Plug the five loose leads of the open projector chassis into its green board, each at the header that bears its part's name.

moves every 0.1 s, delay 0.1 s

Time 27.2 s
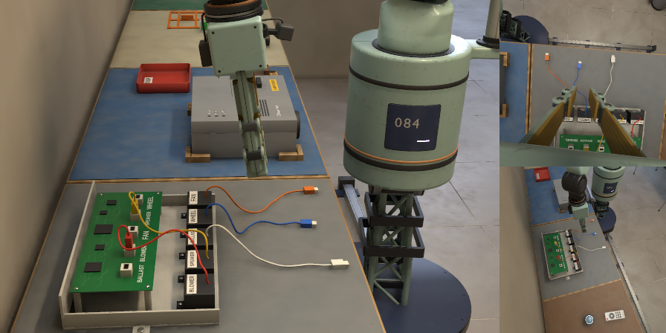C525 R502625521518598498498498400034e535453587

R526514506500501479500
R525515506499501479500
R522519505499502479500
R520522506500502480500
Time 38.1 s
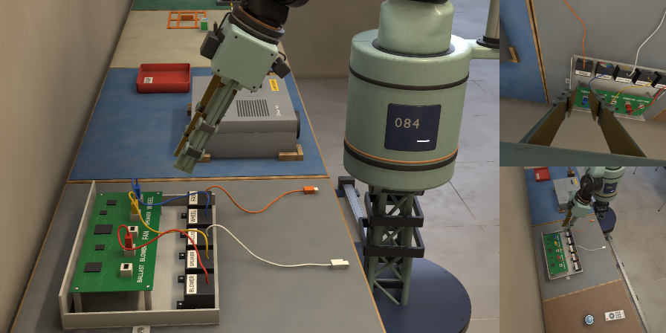C525 R473626530456590499507502400034e543450586

R521496509502499486500
R521497510502499486500
R523498511502500485500
R526498513502500484500
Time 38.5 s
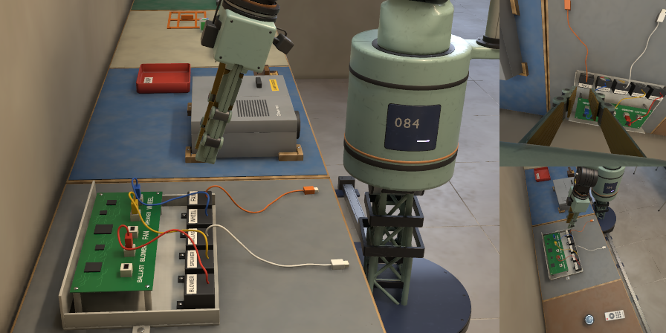C525 R481624535473596500508502400034e543446592

R527499514502499482500
R529501515502499480500
R530502515502500479500
R531504515502500480500
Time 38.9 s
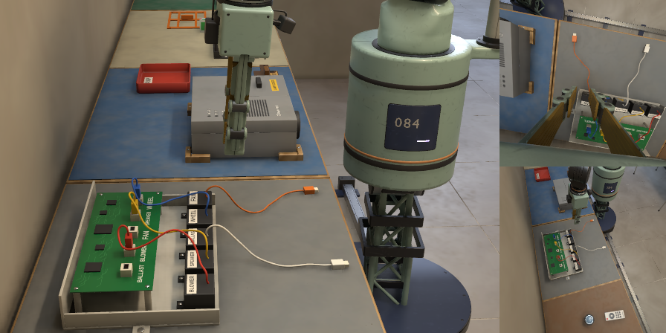C525 R494623541499600503510503401034e538445597

R530505515502499480500
R529508516502499479500
R529511516502499479500
R528513515502500479500
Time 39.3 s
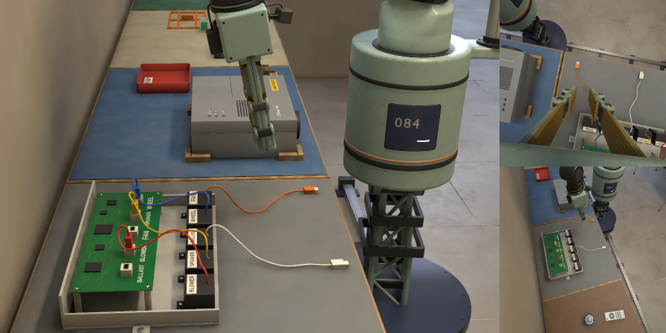C525 R506625547522597505512502401034e533448597

R527515514502500480500
R524518514502499480500
R523521513502499480500
R519525511502500480500
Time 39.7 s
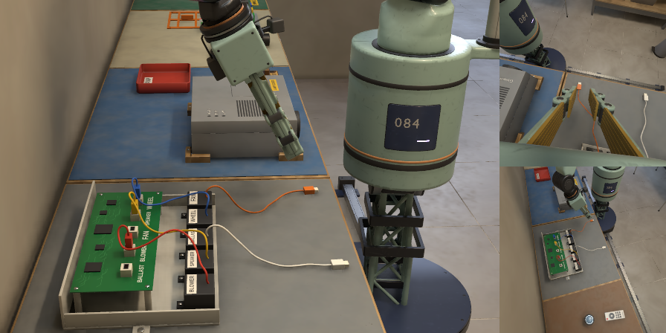C525 R519632554551586508514501401034e517461591

R515527509502500481500
R510527506501499486500
R505525503501500492500
R502517502
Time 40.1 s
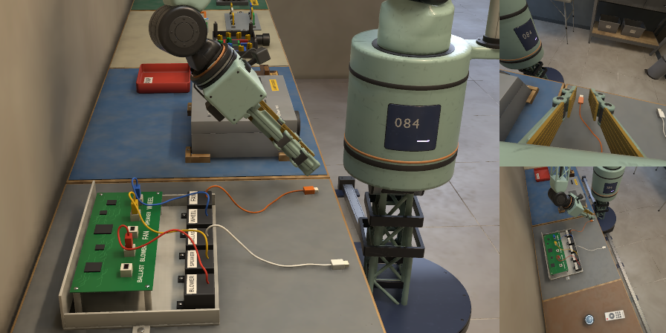C525 R524642557568573510515500401034e506475585

R501509501500500499500
R501503500
hold
R500500500
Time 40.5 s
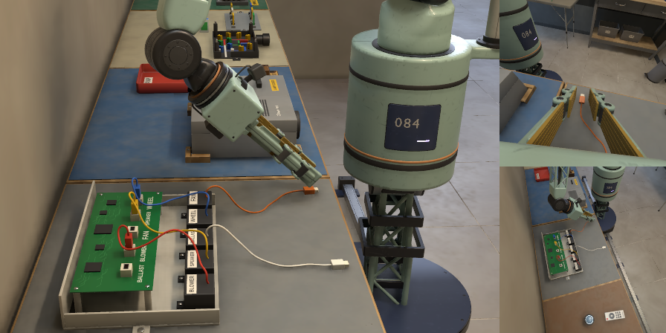C525 R524647557570570511515500401034e502481583

hold
hold
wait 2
R500506500
R500512499500501500500
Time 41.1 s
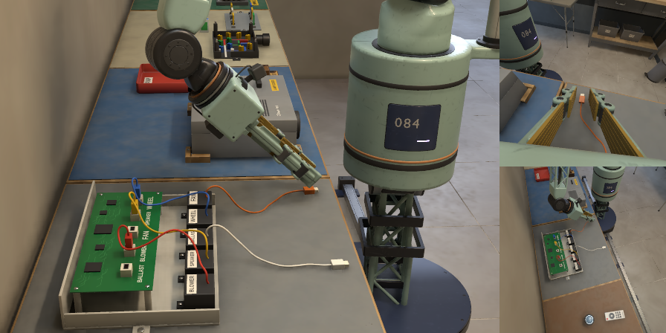C525 R524647557570571511515500401034e502481583

R500513499
R500510500
R499506500
R499504500
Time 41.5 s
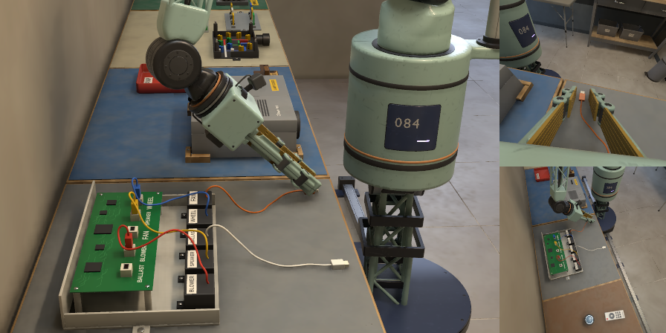C525 R524652557570570510514500401034e500484581

hold
hold
R500500500500500501466
hold
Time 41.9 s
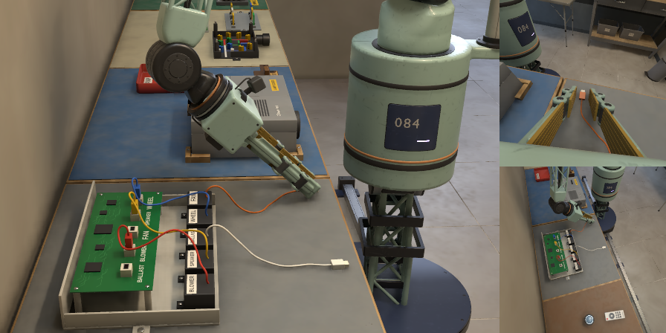C525 R524653557570571510514500401034e500485581

hold
hold
hold
hold
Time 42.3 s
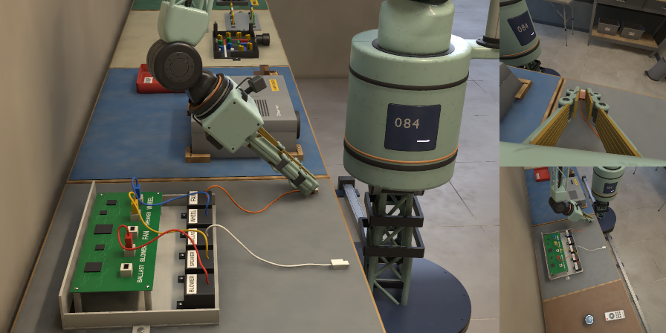C525 R524653557570571510514500401015e500485581

hold
hold
R496485498500500503500
R491469496499500507500
R486461493498500513500
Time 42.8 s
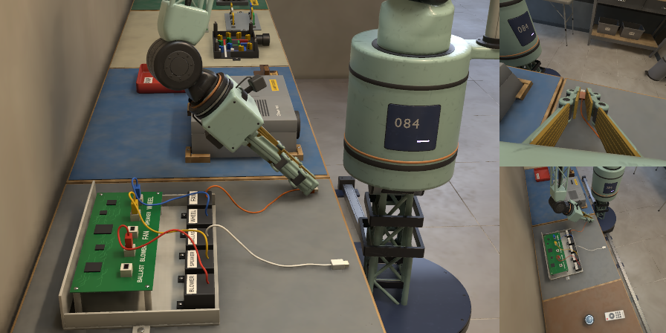C525 R523651556569572510514500401015e501482582

R481464488498501517500
R478466483499500518500
R475469479499500519500
R473474477499501519500
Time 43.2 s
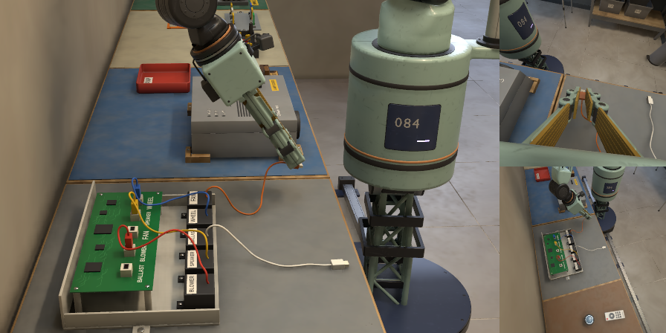C525 R516635552551586507512500401015e516462591

R472477476498501520500
R470480473498500520500
R469482472498501520500
R468485470498501520500
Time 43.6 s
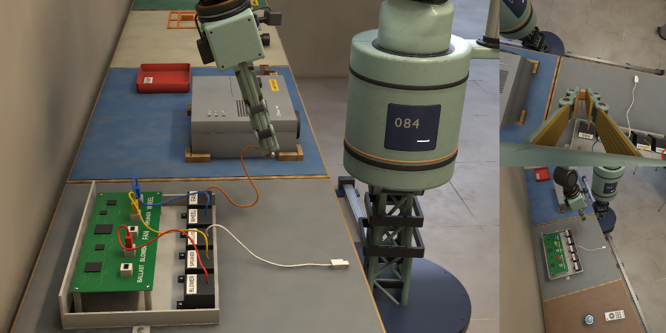C525 R504624542526596505511502401015e530451594

R469487470498501520500
R468490469497500521500
R467493470497500521500
R467494469498501522500
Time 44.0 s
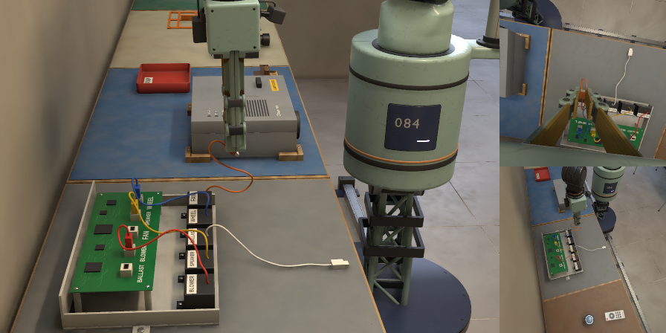C525 R488618528496600502509502400015e540448592

R468497468498501522500
R469500469498501521500
R469503470497500520500
R470506471497500520500
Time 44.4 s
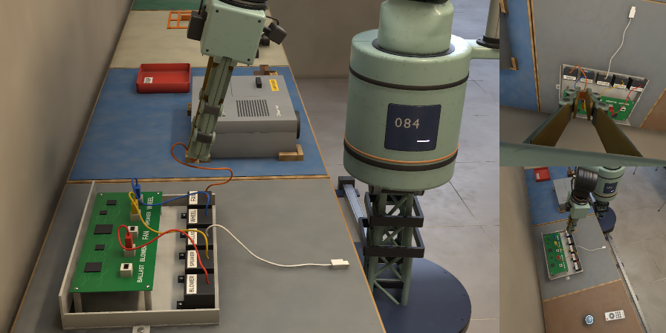C525 R476616516472596501507503400015e543450586

R472509472498500519500
R474514474498500519500
R476519477498500519500
R479522479497500519500
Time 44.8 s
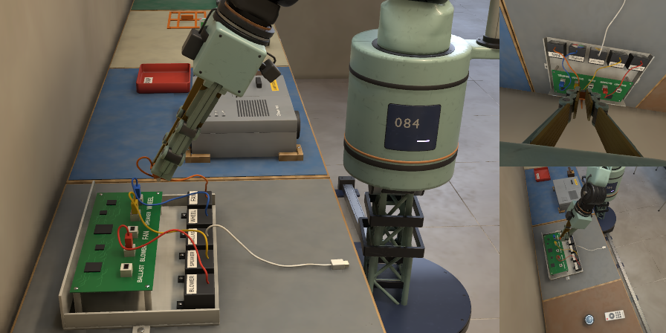C525 R463621504447585499505502400015e544461571

R485526484497500518500
R491527490498500515500
R496523496
R499518500500500504500
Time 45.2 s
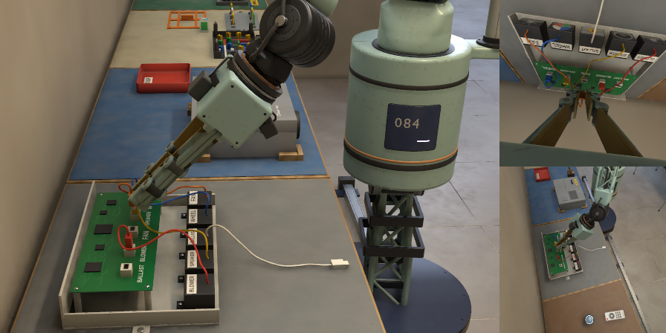C525 R457629498431572497505500400015e544471561

R499512501
R500507500
R500503500500500499500
R500502500
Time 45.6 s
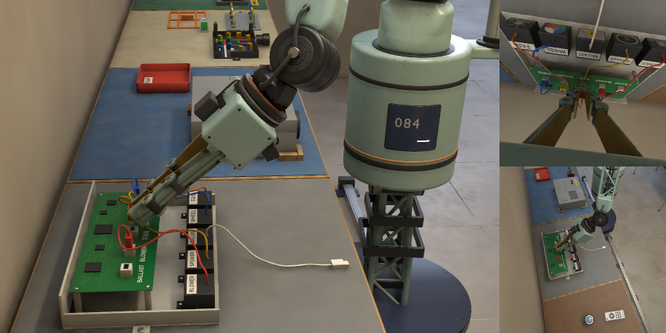C525 R457635498428570497505500400015e544476557

hold
hold
hold
hold
hold
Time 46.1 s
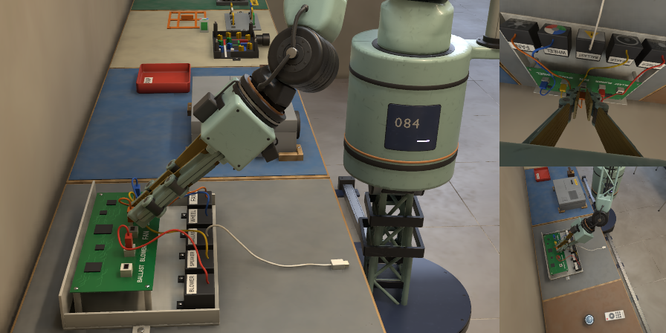C525 R457635498429570497505500400015e544476557

R500501501
R501503501500499501500
R501505501
R500505500
R500505500
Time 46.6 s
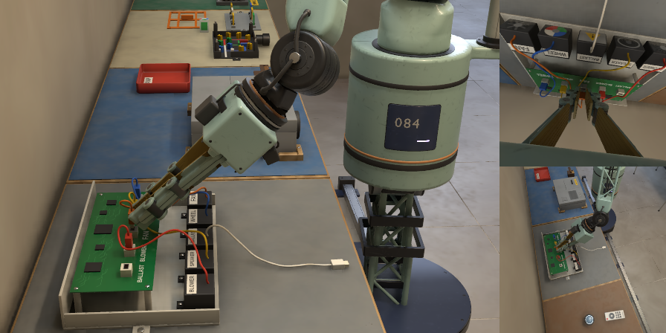C525 R457637498428570496506500400015e543477556

R500505500
R500504501
R500505501
R500507501
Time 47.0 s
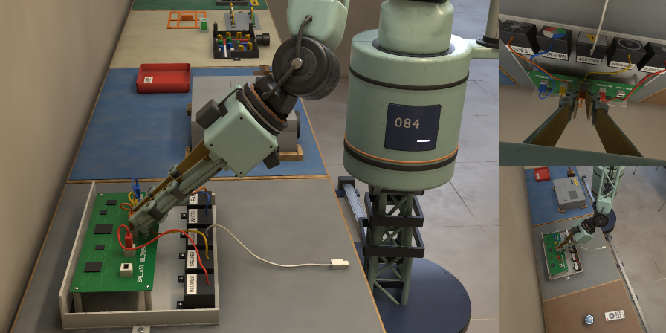C525 R457638498428569496506500400015e543478556

R500510500
R500514500
R500512500
R500511500500500498500
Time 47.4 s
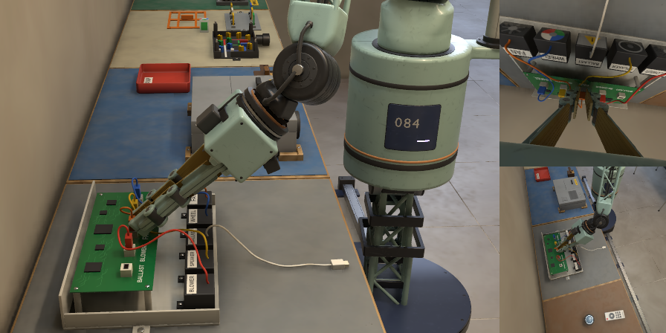C525 R457640498427568496505500400015e543479555

R500510500
R500507500
R500503500
R500501500
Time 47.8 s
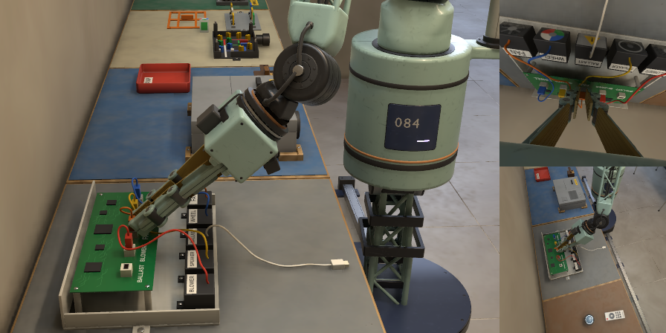C525 R457640498427569496505500400015e543479555

R500499500
R500499500
hold
hold
R501499500500500500519
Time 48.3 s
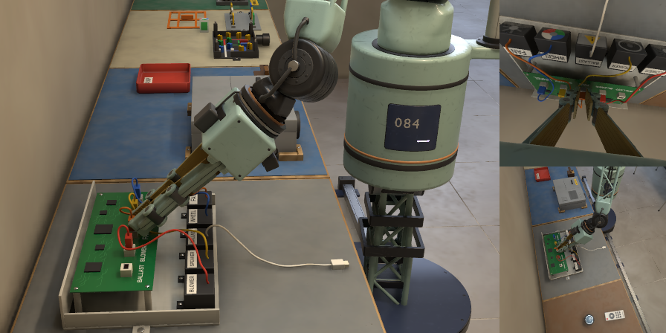C525 R457639498429570496505500400015e543479556

hold
hold
hold
hold
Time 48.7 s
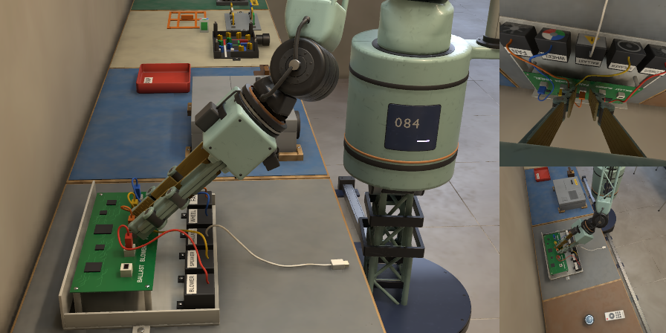C525 R457639498429570496505500400034e543478556

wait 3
R508489500500500497500
R516479500501500494500
R521475501501500489500
R522482500502500485500
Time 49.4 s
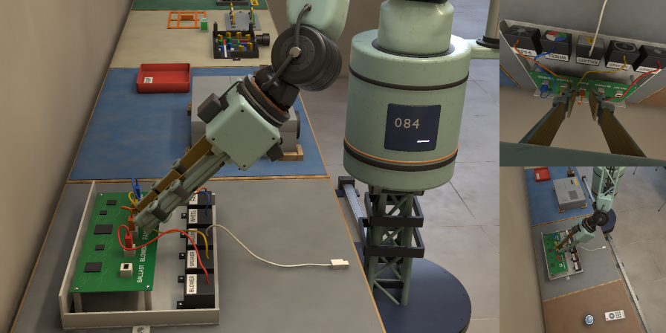C525 R461634498431572496506500400034e545474559

R522485499502500484500
R524486498501500483500
R525490499501500483500
R525491499501500483500
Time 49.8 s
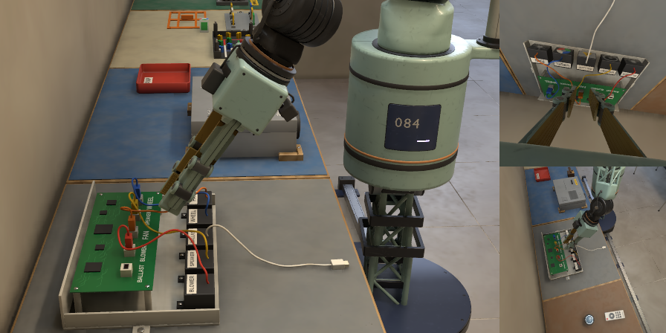C525 R472627498450587498506501400034e547462569

R526493498502499483500
R528494498502499482500
R532495498501500481500
R533496497501500480500
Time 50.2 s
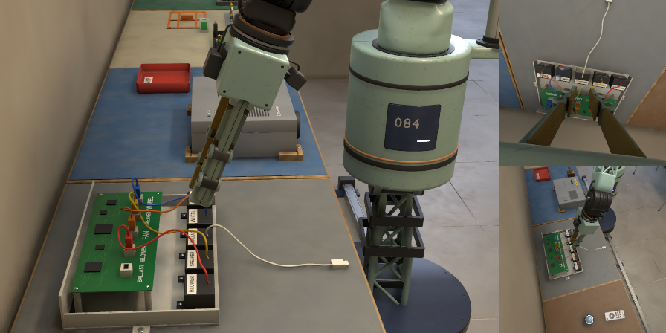C525 R482624497468595499507502400034e546460572

R533498497502499479500
R533501497502499479500
R533503498501500479500
R533504497501500480500
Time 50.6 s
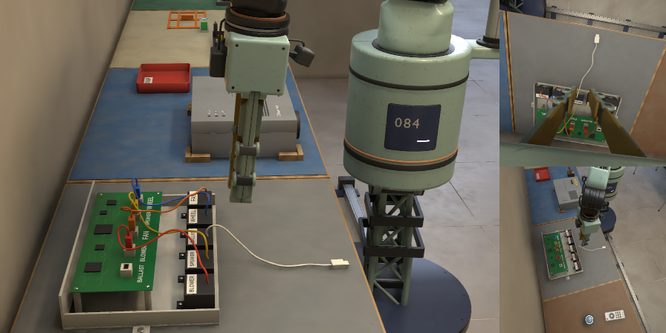C525 R498623496498600502508502400034e542461572

R532505497501500480500
R532508497501500479500
R531511498501499479500
R531513497501499479500
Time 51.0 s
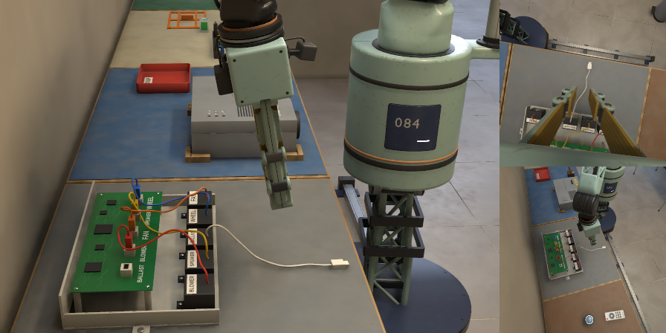C525 R512625494524597503509501400034e536468569

R530516497501500479500
R526519498501500479500
R524521498501500479500
R521525499501500479500
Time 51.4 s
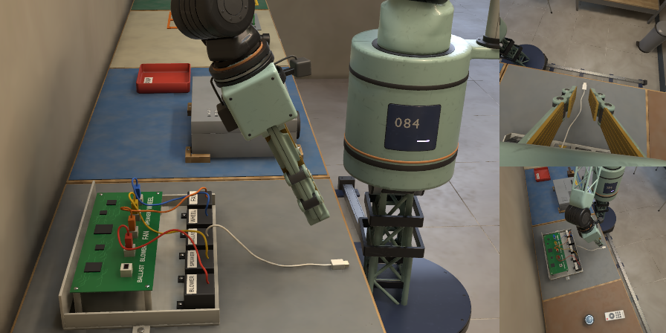C525 R523631493546588506510501401034e530477563

R516528499501500481500
R510528499501501485500
R506526500500501490500
R503518500
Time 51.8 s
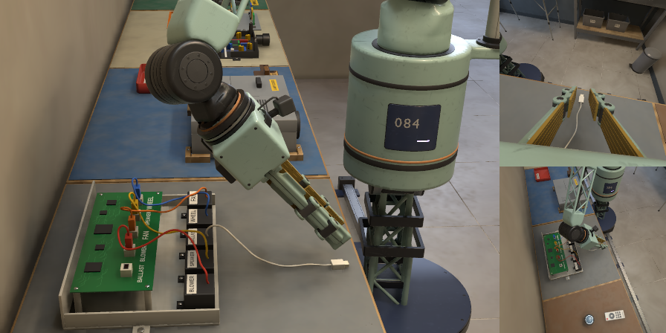C525 R530642493567574508511501401034e520496556

R501509500
R500503501
R500502501500500500500
R500501500
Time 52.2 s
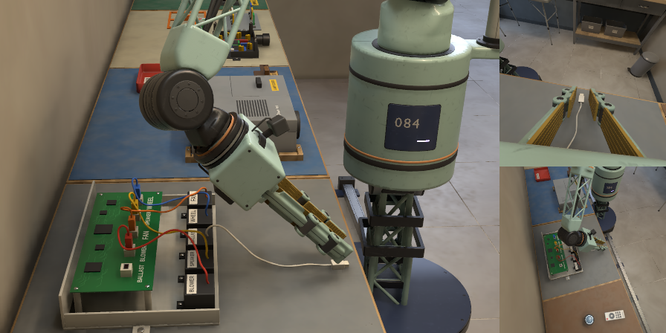C525 R530647493570571507510500401034e517501554

hold
hold
hold
hold
R501506500
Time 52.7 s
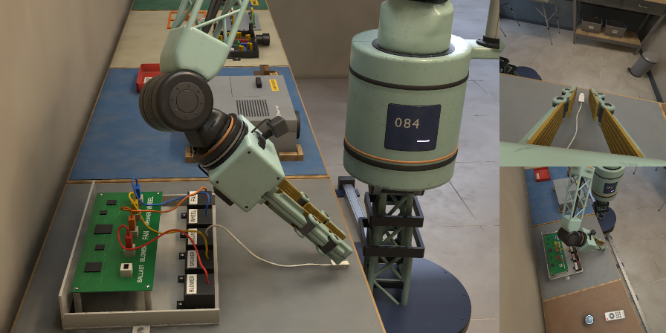C525 R530647493570571507511500401034e517501554

R501511501500500499500
R501512501
R500509500
R500506500
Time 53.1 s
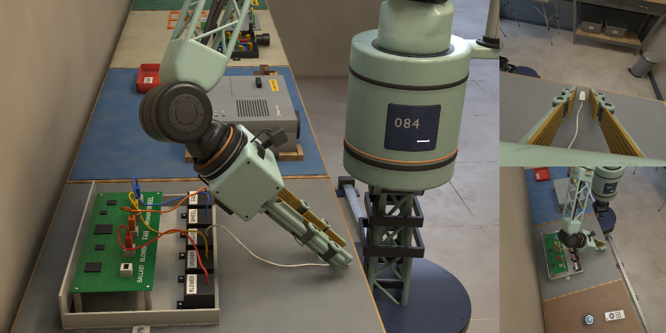C525 R531651493571570507511500401034e516505553

R500504500
R500501500
R500500500500501501466
hold
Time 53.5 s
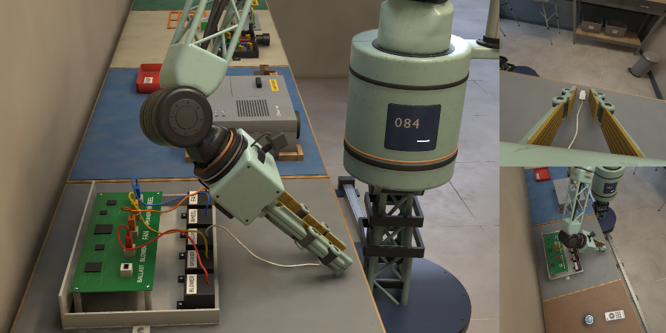C525 R531652493570571507511500401034e516505552

R500500500500500500500
hold
hold
hold
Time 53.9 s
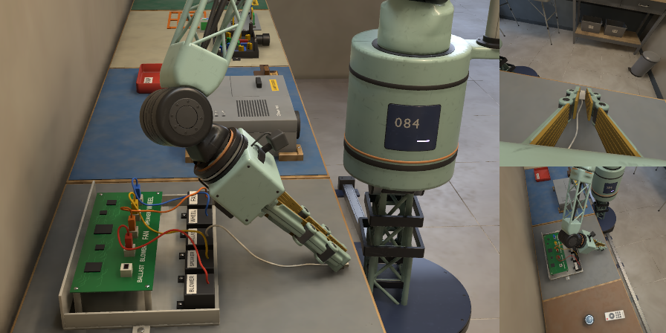C525 R531652493570571507510500401015e516505552

hold
hold
R495486499500500504500
R491472498499500508500
R486464498499500514500
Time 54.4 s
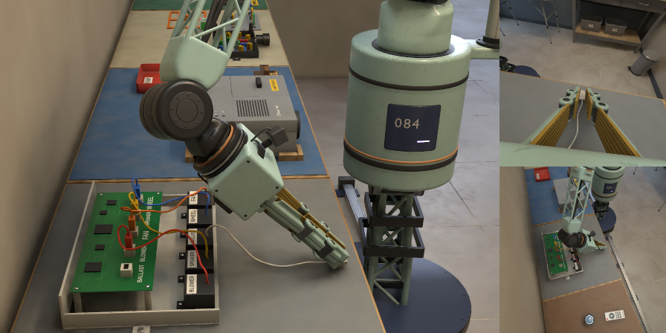C525 R529647493567574506510500400015e518499555

R483466496499500518500
R479467494499500519500
R476469493499500520500
R473473492499500520500
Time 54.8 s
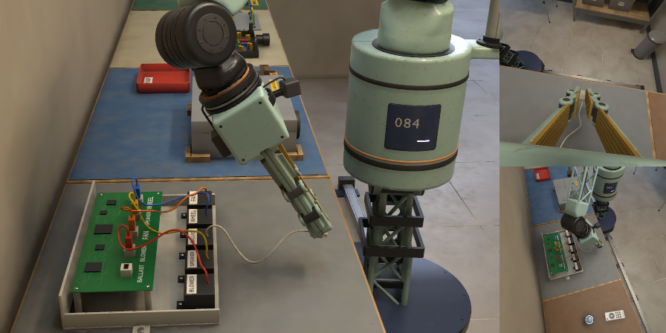C525 R520633490546589504509500400015e528480562

R471475491499500520500
R468478490499500521500
R467480490499500521500
R466483488498500521500
